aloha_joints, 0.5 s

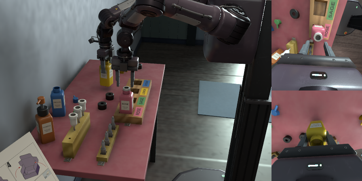R joints 96 17 -125 56 -64 23 -34, 623 -199 123, 0 0 -100, -24 -97 0, 57. L joints 113 22 -123 103 -62 15 79, 469 93 182, 0 0 -100, -100 -2 0, 50. Torso joints 770. Base. Camera 256 1294 762, 12 -89 -45, -99 -14 1
[1.969, 0.389, -2.155, 1.791, -1.081, 0.263, 1.382, 0.46, 1.680, 0.302, -2.189, 0.982, -1.120, 0.393, -0.586, 0.52, 0.770, 0.000, 0.000, 0.000]

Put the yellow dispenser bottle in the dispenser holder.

[1.932, 0.692, -2.229, 1.759, -1.107, 0.191, 1.326, 0.31, 1.829, 0.518, -2.065, 1.621, -1.195, 0.202, -0.409, 0.43, 0.770, 0.000, 0.000, 0.000]
